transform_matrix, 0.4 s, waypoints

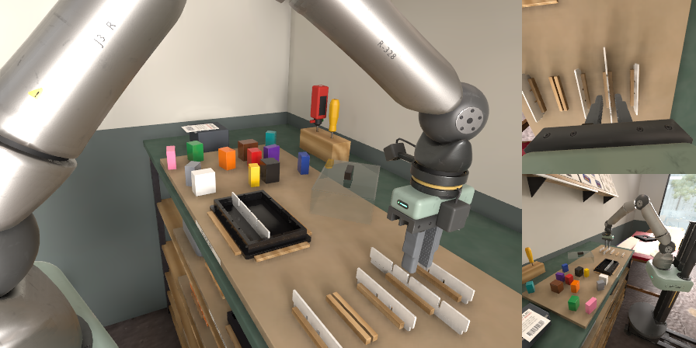R 512 -257 81, -1 0 -100, 94 -34 -1, 22. Base. Camera 37 -386 401, 66 64 -39, 70 -71 1
matrix: 0.341 0.940 -0.006 0.512 0.940 -0.341 0.004 -0.257 0.001 -0.007 -1.000 0.081; gripper: 0.022
base: 0.000 0.000 0.000

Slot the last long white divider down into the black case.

matrix: 0.334 0.943 0.004 0.511 0.943 -0.334 0.000 -0.258 0.001 0.003 -1.000 0.047
